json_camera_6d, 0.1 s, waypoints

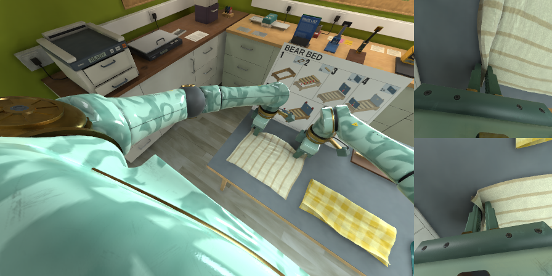R 369 64 598, -1 57 82, -61 65 -45, 11. L 226 -28 660, -1 56 83, -61 65 -45, 10. Base. Head 37 56. Camera 545, 0 -56 -83
{"right": {"position": [0.369, 0.064, 0.598], "rotation": [0.789, 0.509, -0.344, -0.614, 0.648, -0.451], "gripper": 0.011}, "left": {"position": [0.226, -0.028, 0.660], "rotation": [0.795, 0.504, -0.336, -0.606, 0.654, -0.453], "gripper": 0.010}, "base": [0.000, 0.000, 0.000], "head": [0.649, 0.981]}

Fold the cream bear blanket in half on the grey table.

{"right": {"position": [0.372, 0.065, 0.603], "rotation": [0.788, 0.510, -0.345, -0.616, 0.653, -0.441], "gripper": 0.010}, "left": {"position": [0.227, -0.028, 0.664], "rotation": [0.795, 0.510, -0.328, -0.606, 0.658, -0.447], "gripper": 0.010}, "base": [0.000, 0.000, 0.000], "head": [0.646, 0.982]}
